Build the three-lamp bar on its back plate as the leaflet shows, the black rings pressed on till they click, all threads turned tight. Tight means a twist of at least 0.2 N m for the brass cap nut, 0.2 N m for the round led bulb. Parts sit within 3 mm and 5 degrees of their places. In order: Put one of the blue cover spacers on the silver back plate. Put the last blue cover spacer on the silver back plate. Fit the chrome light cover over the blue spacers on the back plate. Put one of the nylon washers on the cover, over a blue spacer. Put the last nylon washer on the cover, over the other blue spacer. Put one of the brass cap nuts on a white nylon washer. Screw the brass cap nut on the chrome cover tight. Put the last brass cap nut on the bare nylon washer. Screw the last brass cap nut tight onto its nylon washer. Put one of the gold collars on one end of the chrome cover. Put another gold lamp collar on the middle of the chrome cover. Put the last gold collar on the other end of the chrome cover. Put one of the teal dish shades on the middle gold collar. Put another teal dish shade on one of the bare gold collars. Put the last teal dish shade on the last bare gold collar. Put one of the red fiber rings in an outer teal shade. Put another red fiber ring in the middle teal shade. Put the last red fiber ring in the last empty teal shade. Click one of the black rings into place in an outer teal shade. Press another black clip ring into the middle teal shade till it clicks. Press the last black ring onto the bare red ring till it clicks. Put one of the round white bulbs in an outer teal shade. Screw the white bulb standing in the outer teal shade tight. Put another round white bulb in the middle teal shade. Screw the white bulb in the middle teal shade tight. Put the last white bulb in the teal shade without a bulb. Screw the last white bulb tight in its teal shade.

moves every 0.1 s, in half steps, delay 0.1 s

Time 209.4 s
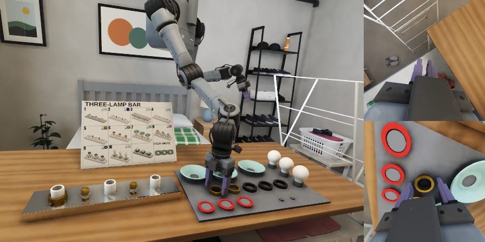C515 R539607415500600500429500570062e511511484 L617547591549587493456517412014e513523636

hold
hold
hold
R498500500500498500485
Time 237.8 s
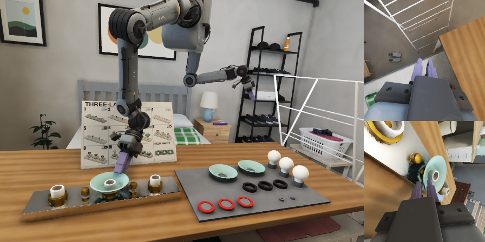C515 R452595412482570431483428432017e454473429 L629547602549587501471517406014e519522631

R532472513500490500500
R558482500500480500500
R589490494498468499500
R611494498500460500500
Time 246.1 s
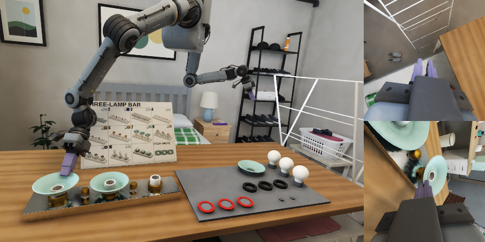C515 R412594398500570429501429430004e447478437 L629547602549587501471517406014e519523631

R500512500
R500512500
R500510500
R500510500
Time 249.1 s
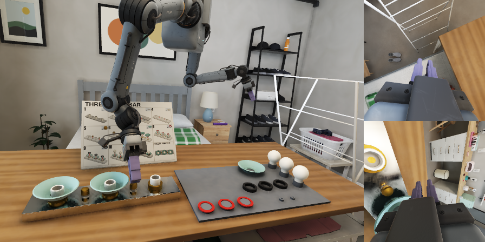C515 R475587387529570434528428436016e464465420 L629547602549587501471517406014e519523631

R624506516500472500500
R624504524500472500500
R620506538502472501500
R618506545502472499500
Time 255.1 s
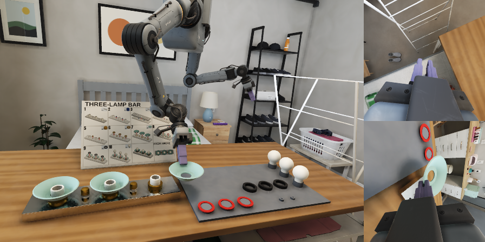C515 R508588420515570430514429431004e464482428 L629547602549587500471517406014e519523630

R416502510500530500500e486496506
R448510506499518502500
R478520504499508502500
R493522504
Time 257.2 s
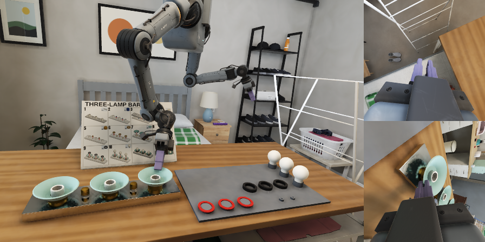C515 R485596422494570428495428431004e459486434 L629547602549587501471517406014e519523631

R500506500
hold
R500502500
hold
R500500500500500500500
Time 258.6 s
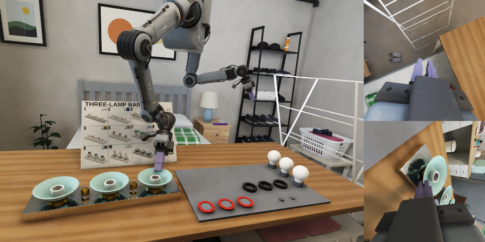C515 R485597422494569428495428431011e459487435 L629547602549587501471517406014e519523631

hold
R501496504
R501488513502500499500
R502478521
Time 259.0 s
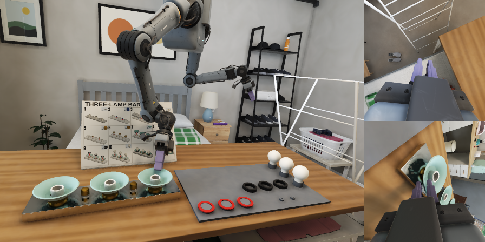C515 R485597423494569428495428431016e459487435 L629547602549587501471517406014e519523631

R501466525500502500500
R505468518502508499500
R506478500506516500500e491476487
R508486486509522498500e476462489
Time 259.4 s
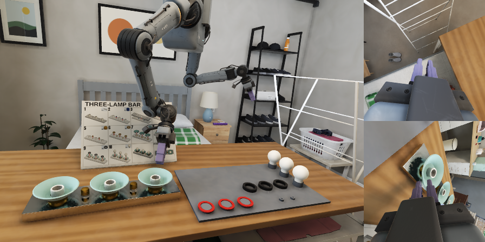C515 R485590427492571430491430429016e459486434 L629547602549587501471517406014e519523631

R511490484509524498500e461462499
R514492485509524498500e447472520
R517496484509524496500e433492548
R514498481509524496500e428512573
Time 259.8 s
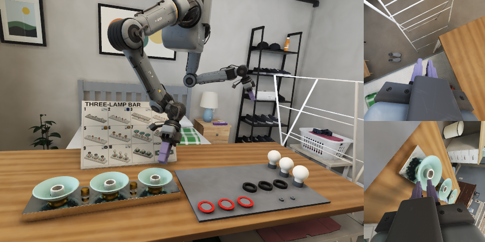C515 R488588424481576438477435428016e451479434 L629547602549587500471517406014e519523630

R512498480509524496500e436528588
R512498480510524494500e454538591
R514498479508526494500e474546586
R522500473510534493500e498572603
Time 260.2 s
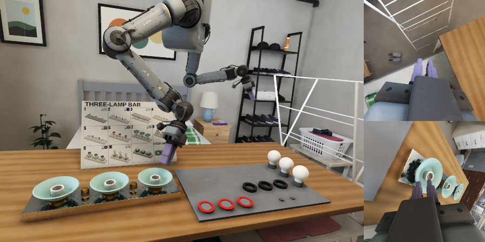C515 R490588420473580447464440428016e438485452 L629547602549587500471517406014e519523630

R530502467513546489500e532602623
R534504466516554486500e574616620
R542508462516562481500e617614595
R549512458515568477500e642596556
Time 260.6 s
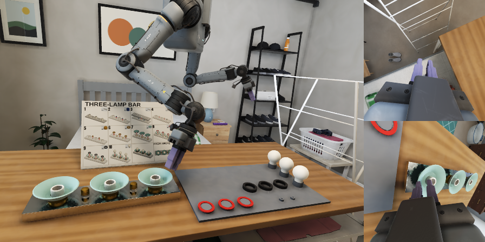C515 R497589412465588469433453443016e445505477 L629547602549587501471517406014e519523631

R555516459513570475500
R558516456509570474500
R560518456506572472500
R562520455501572473500
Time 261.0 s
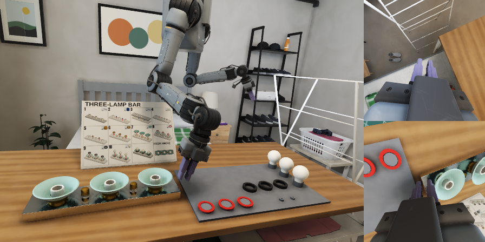C515 R509593403474597496405474484016e476521484 L629547602549587501471517406014e519522631

R563520453497570474500
R562520455492566475500
R554522463491558479500
R541526472492544483500
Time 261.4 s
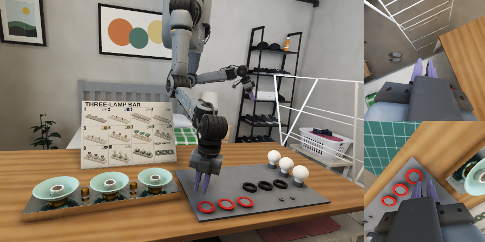C515 R522597395492600502405492529016e498523478 L629547602549587501471517406014e519523631

R521526483494524490500
R506526493
R499516498
hold
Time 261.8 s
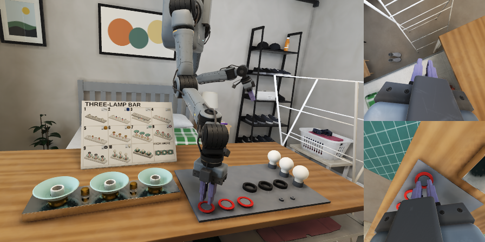C515 R527603391500600500413500549016e506522475 L629547602549587501471517406014e519523631

hold
hold
hold
R502498499506500502540
R502496499512500503540
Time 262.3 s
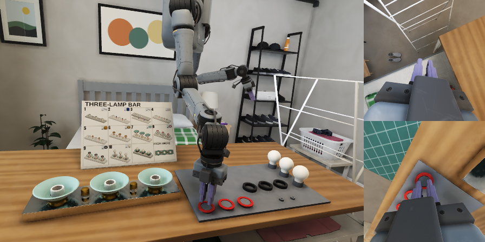C515 R527603391500600500413500549016e506522475 L629547602549587501471517406014e519523631

R504496495513500504540
R501500498513500506540
R500500500509500505532
hold
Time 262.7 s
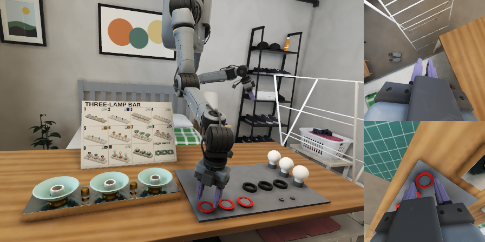C515 R528603391497600509413493549047e507520469 L629547602549587500471517406014e519523631

hold
hold
hold
R500504500496500499500
R499506502495500496500
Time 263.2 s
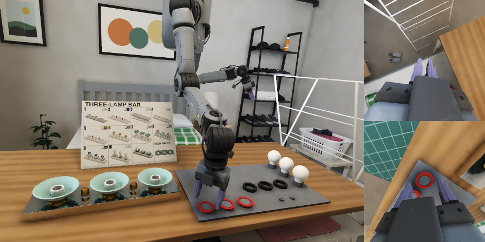C515 R528603391496599510413492549065e507520468 L629547602549587501471517406014e519523631

R499510504491500495500
R499512502487500496500
R499512504488500497500
R499512504492500498500
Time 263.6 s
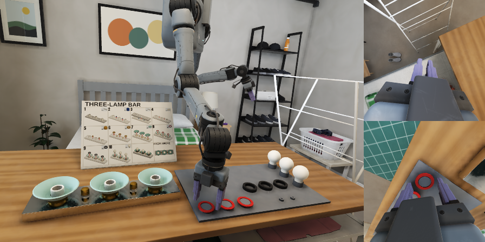C515 R528604391499600505413497549065e507521472 L629547602549587501471517406014e519523631

R500514500
R500516500
R500510500
hold
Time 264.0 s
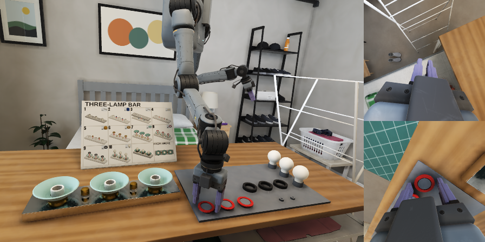C515 R528608391500600500413500549065e507522473 L629547602549587501471517406014e519523631

hold
R500500500500500500479
hold
hold
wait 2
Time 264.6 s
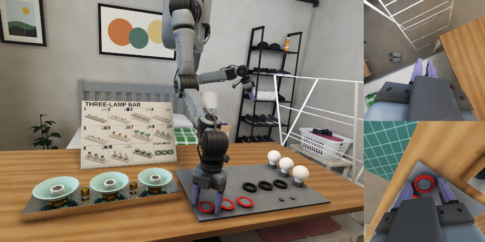C515 R527608391500600500413500549061e507522473 L629547602549587501471517406014e519523631

hold
R500498500
R500486500
R498472499500500500490
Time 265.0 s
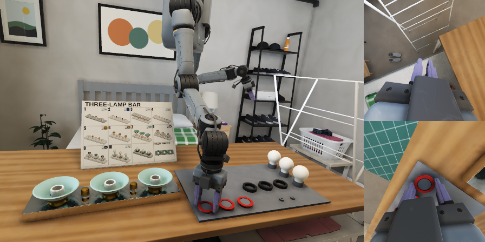C515 R528608391500600500413500549051e507522473 L629547602549587501471517406014e519523631

R488460499
R473452499
R443452497
R412458496
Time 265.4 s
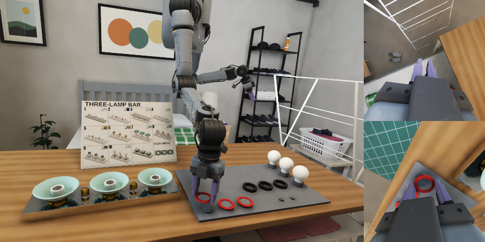C515 R523598391500600500413500549051e504523477 L629547602549587501471517406014e519523631

R393466495
R387472496
R383480495
R379488495
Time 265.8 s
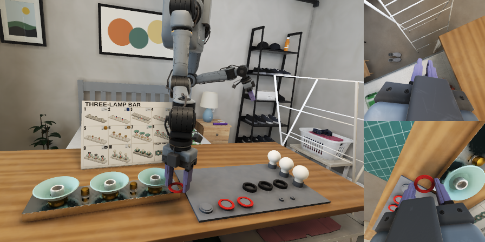C515 R503592390500600500413500549051e499523480 L629547602549587500471517406014e519523630

R377492495
R377496495
R377498495
R377498493
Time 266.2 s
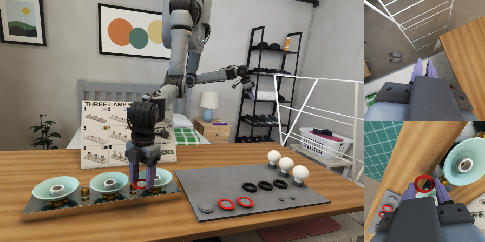C515 R476590389500600500413500549051e494523477 L629547602549587500471517406014e519523630

R375498494
R377498495
R377496495
R377496495
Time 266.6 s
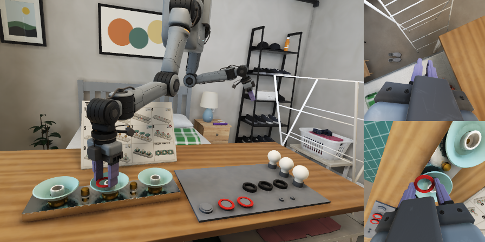C515 R445590388501600500413500549051e485520469 L629547602549587500471517406014e519523630

R379498495
R385500495
R408504495
R433510496
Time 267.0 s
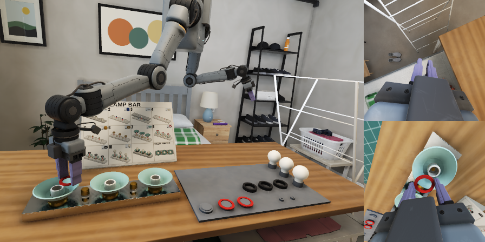C515 R419590387501600500413500549051e471513460 L629547602549587500471517406014e519523630

R465520501
R487524501
R500516500
R500506500
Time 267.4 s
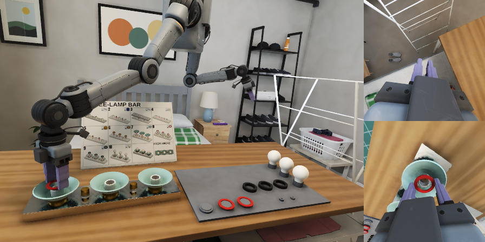C515 R413594386500600500413500549051e463507454 L629547602549587501471517406014e519523630

hold
hold
hold
R500502500
R500506500
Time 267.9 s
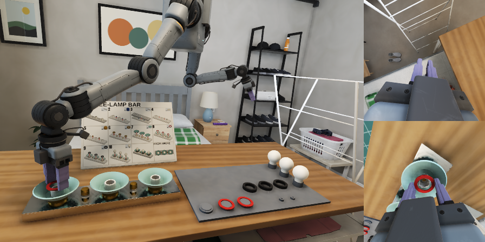C515 R413594386500600500413500549051e463507454 L629547602549587501471517406014e519523631

R500510500
R501512502
R500510500
R500510500
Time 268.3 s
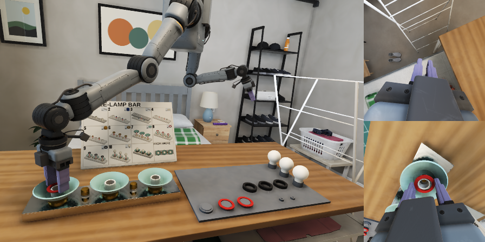C515 R413596387500600500413500549051e463506454 L629547602549587501471517406014e519523631

R500508500
R502506501
hold
R500500500
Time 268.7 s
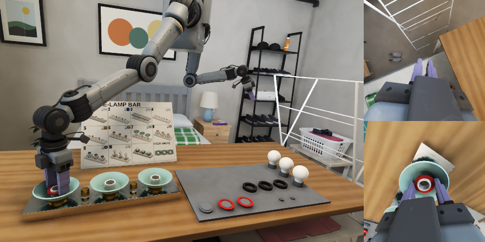C515 R413598387500600500413500549051e462505453 L629547602549587501471517406014e519523631

hold
hold
R500500500500500500510
R500500500500500500507
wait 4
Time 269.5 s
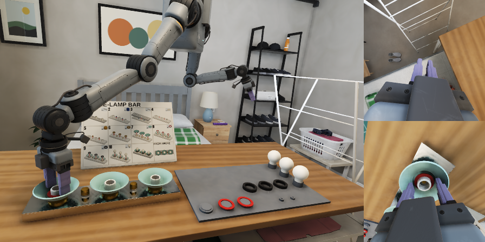C515 R413598387500600500413500549058e462505453 L629547602549587501471517406014e519523631

hold
R500490500
R500476500
R506466500
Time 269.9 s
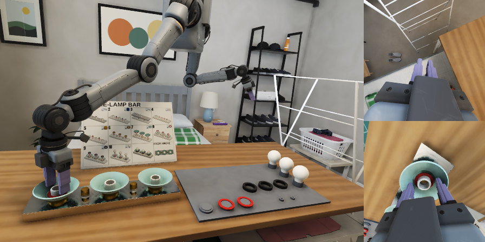C515 R413597387500600500413500549058e463506453 L629547602549587501471517406014e519523631

R516458500
R545468504
R577486507
R606500509
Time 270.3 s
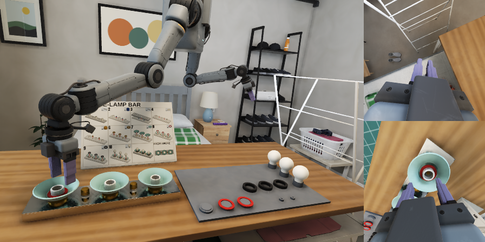C515 R420589387500600500413500549058e468511459 L629547602549587501471517406014e519523631

R622504509
R628504509
R628504509
R626504508
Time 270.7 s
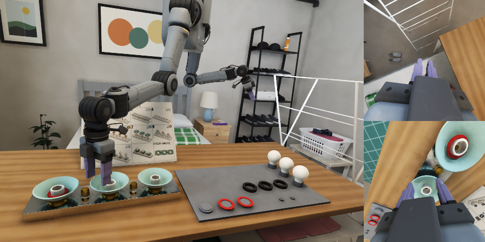C515 R442589389500600500413500549058e483520469 L629547602549587501471517406014e519522631

R626504508
R626504508
R626504510
R626504510
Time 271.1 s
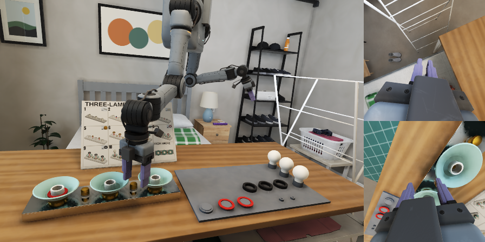C515 R474590391500600500413500549058e493523478 L629547602549587501471517406014e519522631

R626504510
R625508508
R625512508
R625514508
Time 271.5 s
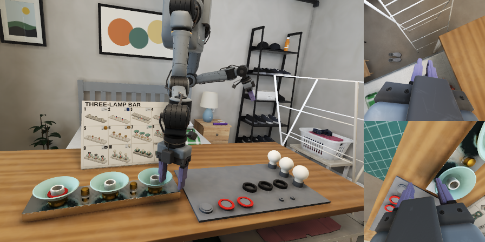C515 R498591393500600500413500549058e498524482 L629547602549587501471517406014e519523631

R625518508e519498493
R622522509
R620524510
R608524507
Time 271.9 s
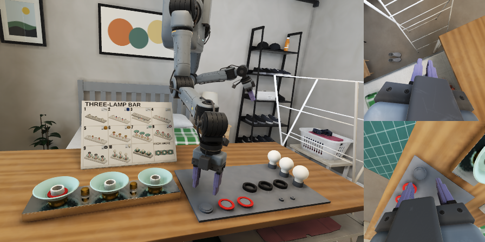C515 R529596395499600500413499549058e502523480 L629547602549587501471517406014e519523631

R582524504
R547528503
R520530502
R504522501
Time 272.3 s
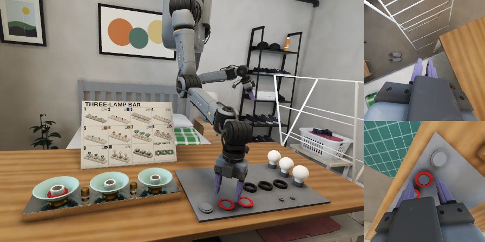C515 R544601396500600500413500549058e509522476 L629547602549587501471517406014e519523631

hold
hold
hold
hold
R500510500500500500506
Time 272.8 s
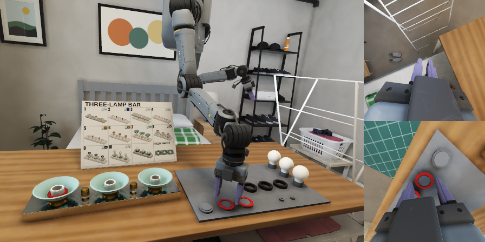C515 R545603396500600500413500549058e510521475 L629547602549587501471517406014e519523631

R501520498
R501522498
R500520500
R499512502
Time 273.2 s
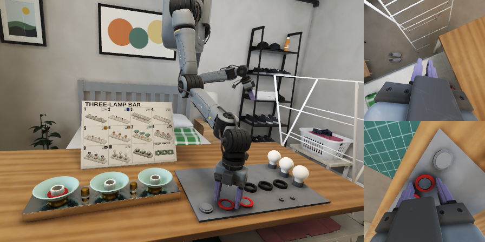C515 R545607396500600500413500549059e511521474 L629547602549587501471517406014e519523631

hold
hold
R500500500500500500480
hold
hold
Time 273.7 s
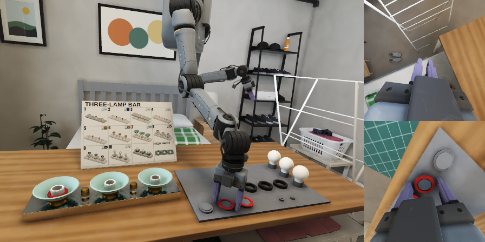C515 R545608396500600500413500549064e511521473 L629547602549587501471517406014e519523631

hold
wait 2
R500498500
R500488500500500500490
R498474499
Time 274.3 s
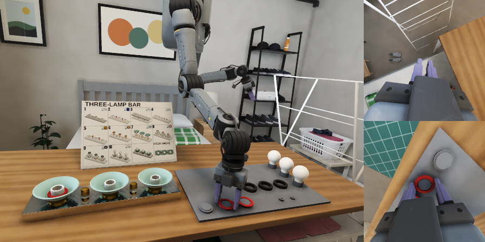C515 R545608396500600500413500549051e511521473 L629547602549587501471517406014e519523631

R492462500
R479456502
R448460502
R416468502
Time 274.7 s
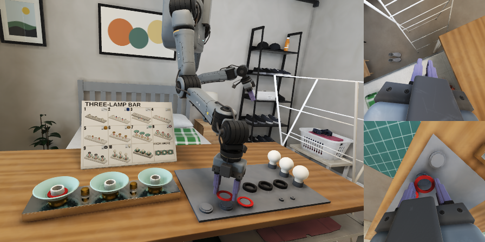C515 R541599396500600500413500549051e509522476 L629547602549587501471517406014e519523631

R396474502
R387474502
R385476503
R383480503
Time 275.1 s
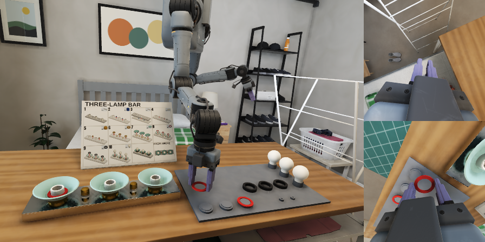C515 R518593396500600500413500549051e501524483 L629547602549587500471517406014e519523630

R383486503
R381490502
R381494504
R381494502
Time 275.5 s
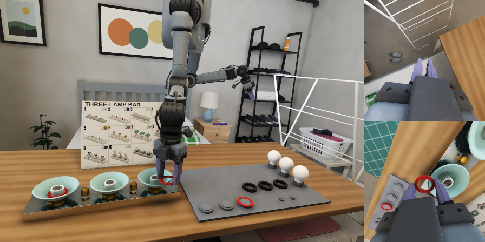C515 R492590397500600500413500549051e497524487 L629547602549587500471517406014e519523630

R381496502
R381498502
R383498503
R391500503
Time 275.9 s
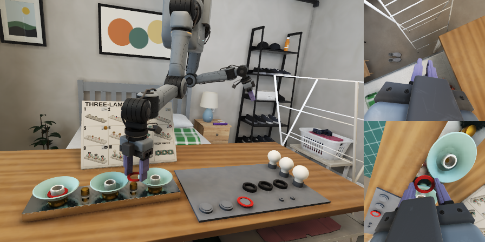C515 R466589398500600500413500549051e494524484 L629547602549587500471517406014e519523630

R412506503
R439512502
R468518502
R489522501
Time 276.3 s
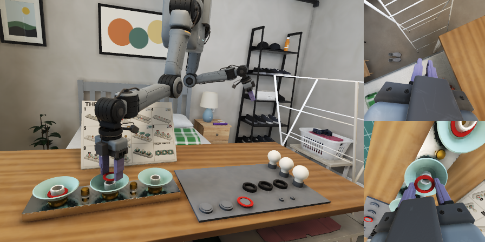C515 R449591398500600500413500549051e489523479 L629547602549587500471517406014e519523630

R498516499
hold
hold
hold
hold
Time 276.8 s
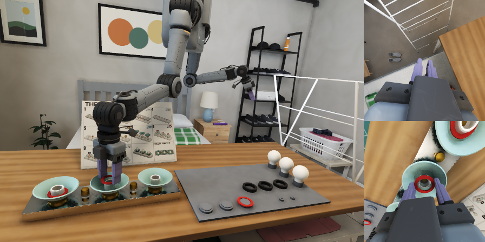C515 R448594398500600500413500549051e488523478 L629547602549587501471517406014e519523631

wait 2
R500506500
R500510500
R500510500
R502510501
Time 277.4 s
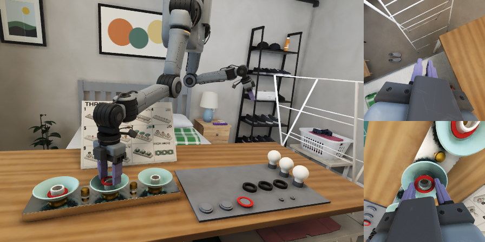C515 R448595398500600500413500549051e488523478 L629547602549587501471517406014e519523631

R500512500
R500512500
R500508500
hold
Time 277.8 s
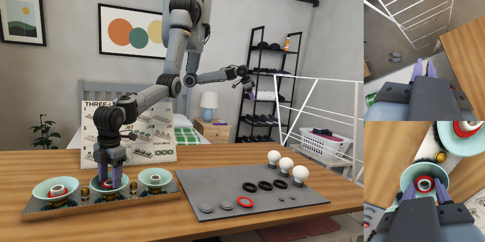C515 R448597398500600500413500549051e487523478 L629547602549587501471517406014e519523631

hold
R500500500500500500510
R500500500500500500507
hold
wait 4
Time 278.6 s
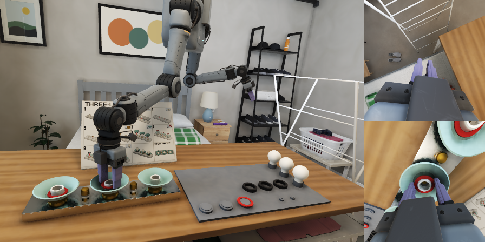C515 R448598398500600500413500549051e487523478 L629547602549587501471517406014e519523631

hold
hold
R500492500
R500478500
